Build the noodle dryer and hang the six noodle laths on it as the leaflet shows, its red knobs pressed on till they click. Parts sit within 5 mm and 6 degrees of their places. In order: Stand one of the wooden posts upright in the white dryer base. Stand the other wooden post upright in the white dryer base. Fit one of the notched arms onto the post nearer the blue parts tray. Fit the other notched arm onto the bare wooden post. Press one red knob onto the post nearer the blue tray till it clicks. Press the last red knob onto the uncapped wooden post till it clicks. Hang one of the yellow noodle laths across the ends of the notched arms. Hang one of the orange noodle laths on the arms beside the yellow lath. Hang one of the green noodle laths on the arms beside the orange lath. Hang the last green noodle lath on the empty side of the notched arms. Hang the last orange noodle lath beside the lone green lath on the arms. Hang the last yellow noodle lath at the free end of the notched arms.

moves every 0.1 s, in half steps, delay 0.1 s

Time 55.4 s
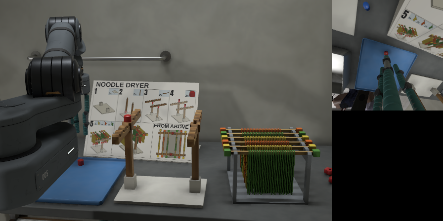C516 R423616603500600501565499576036e428527547

R500524500e502530497
R500540500e500540500
R500550500e500544500
R500550500e501546498
R500542500e500542500
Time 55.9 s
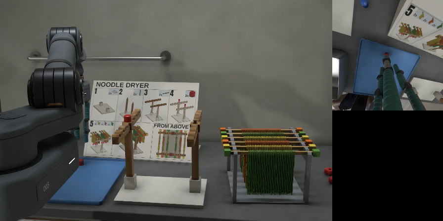C516 R423624603500600501564499576036e429536546

R500540500e500540500
R500538500e500536500
R500530500e500532500
R500516500e501524496
Re500508497
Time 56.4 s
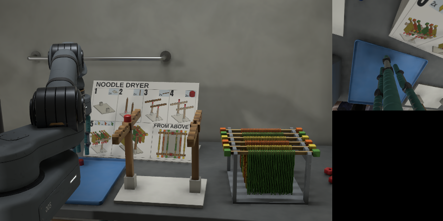C516 R423635603500600501565499576035e429547546

hold
R500502500
hold
hold
R500504500
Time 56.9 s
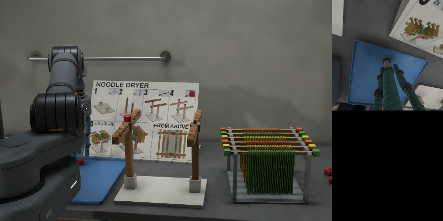C516 R423635603500600501565499576035e429548546

R499512502
R499522502500498500500
R500528503
R500526503
R500520500500500500464
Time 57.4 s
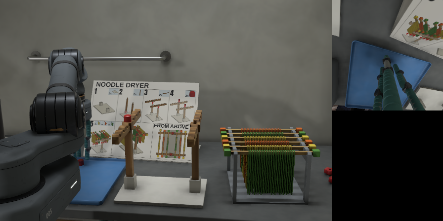C516 R423640604501600500564499577036e428550547

R500510500
R500506500
hold
hold
R500490500
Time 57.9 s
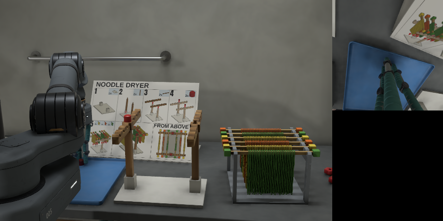C516 R423643604501600500564499577021e428552548

R501478498
R506462495500504500500
R517446488500510500500
R530430477500516500500
R541420469499518502500
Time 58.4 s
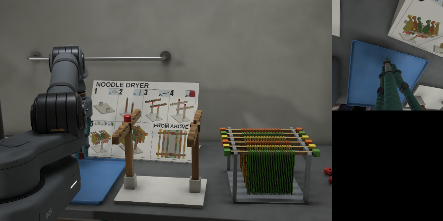C516 R424637603501600501566499576020e430546545

R549418462497520500500
R552420462497522500500
R552420462497522500500
R554420458497522500500
R557424458498520499500
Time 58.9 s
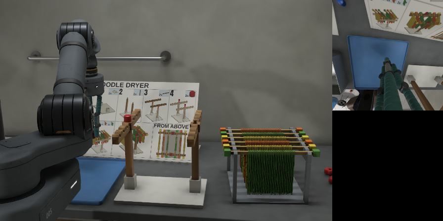C516 R436615594500600501579499562020e439529534

R560426458498520499500
R562428455497522500500
R565432454497522500500
R568440454497522500500
R572444452497522500500
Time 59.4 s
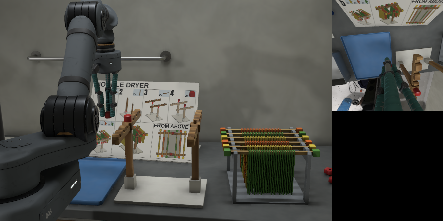C516 R454592581500600501590499543020e449517522

R577452448497524500500
R583462448498524499500
R586472447498524499500
R586480447498522499500
R590490448498522499500
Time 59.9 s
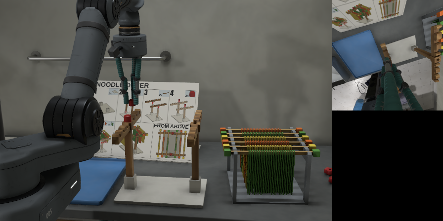C516 R476580566500600500598500522020e459510510

R590496448500524500500
R590500448499524502500
R590504448498524499500
R588508451498522499500
R585510452500522500500
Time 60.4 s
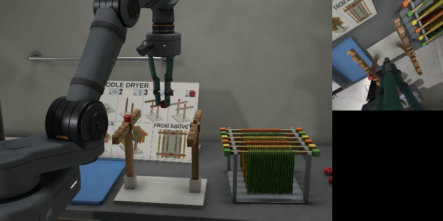C516 R500579551500600500600500499020e471510501

R576510457500520500500
R561508466500514497500
R540506478500510497500
R523504487
R509502494500502500500
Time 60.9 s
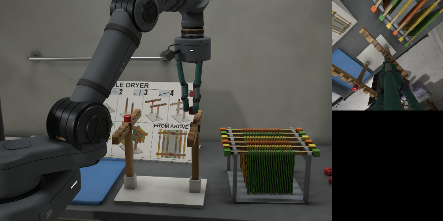C516 R518581541500600499599500484020e481512496

hold
R500500500
hold
hold
R500508500
R500516500
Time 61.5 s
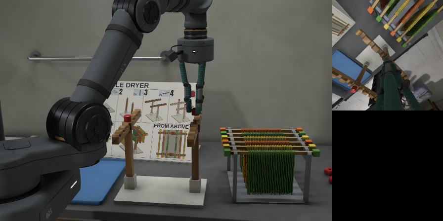C516 R520581540500600499598500482020e481512496

R500520500
R500522500
R500520500
R500518500
R500516500
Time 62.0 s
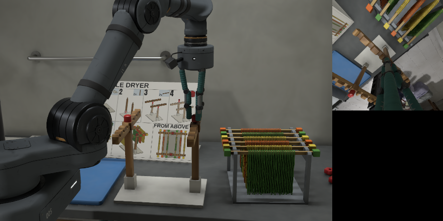C516 R520587540500600499598500482020e482513496

R500516500
R500518500
R500522500
hold
hold
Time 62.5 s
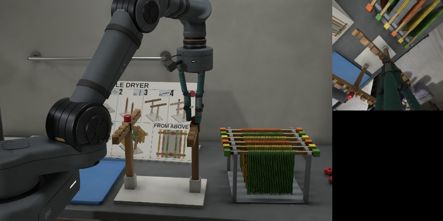C516 R519588540501600500598499483020e482513495

hold
R503514500
R503506500
R502500501
R500496500
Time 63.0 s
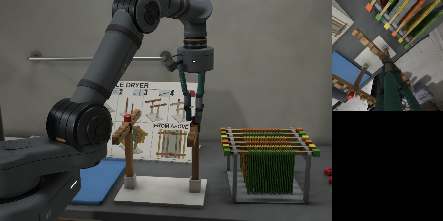C516 R520588540500600500598500482020e482513495

R498494499
R498494499
R500496500
R500498500
hold
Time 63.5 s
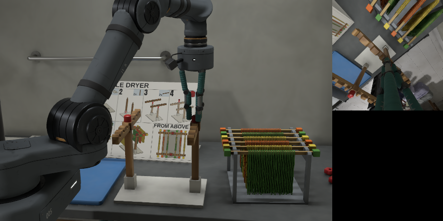C516 R520587540500600500598500482020e482513495

hold
R498504499
R498506499500500500511
R500504500
hold
hold
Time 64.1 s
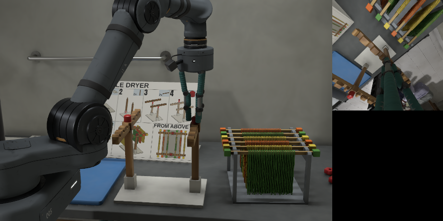C516 R520587540500600500598500482025e482513495

R500500500
R500492500
R500480500
R507474500496494495500
R516474502494488488500
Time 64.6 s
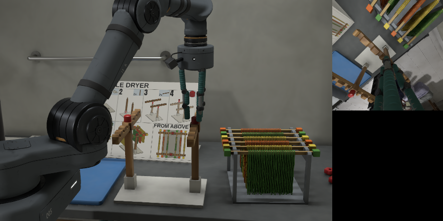C516 R520585540500600500598500482031e482513495

R535480507492482481500
R556488513491478476500
R572500517489476474500
R585510520488476473500
R593524523489476471500
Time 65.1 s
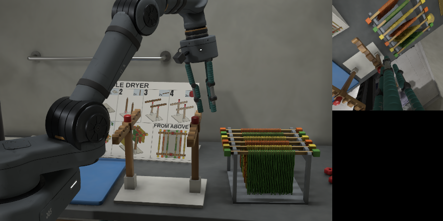C516 R529581542516599494599484498031e481515502

R597536524491474473500
R597542524492476474500
R597546524492476474500
R598548527491476473500
R592546528492478474500
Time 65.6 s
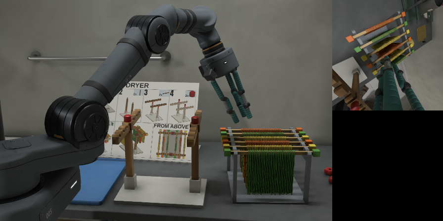C516 R555589547541591491590462523031e488528510

R580540524494480478500
R567532518496482482500
R546522512498488486500
R530514507500494490500
R514506505499496494500
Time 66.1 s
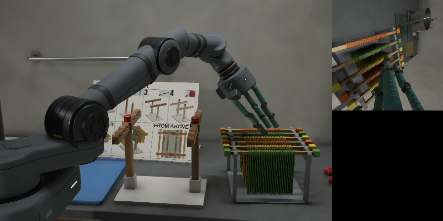C516 R576600553559581493575449542031e494541514

hold
hold
hold
R500506500
R500514500
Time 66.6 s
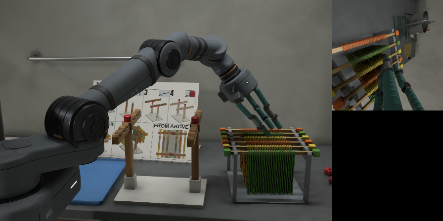C516 R579601554562578494572447544031e494542515

R500524500
R500530500
R500530500
R500530500e505518496
R500524500
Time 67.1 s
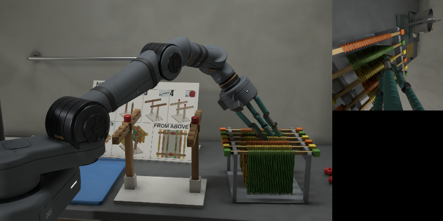C516 R579608554562578494572447544031e495544514

R501516498501502498491
R500510500
R499506502
hold
hold
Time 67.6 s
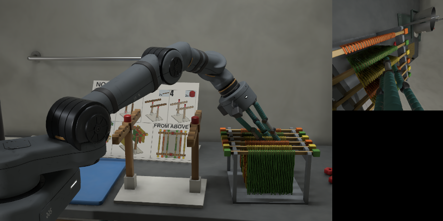C516 R579612554562578494572446543024e495546514

hold
R500500500499500502497
hold
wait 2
R500492500
R500478500
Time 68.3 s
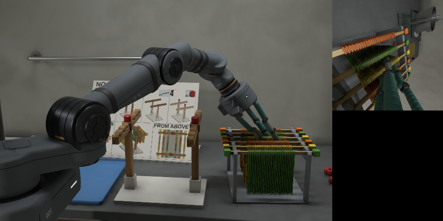C516 R579612554562578494572446543024e495547514

R500456500
R498436499
R496416499
R493404500
R485398496
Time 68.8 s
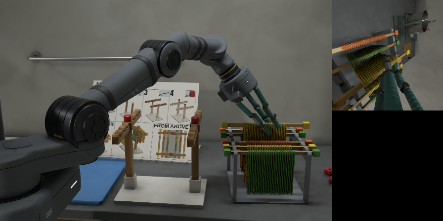C516 R579598554562579494573447543024e494541515

R478400493
R464402488
R451408485500502500500
R436420479500504500500
R424430475
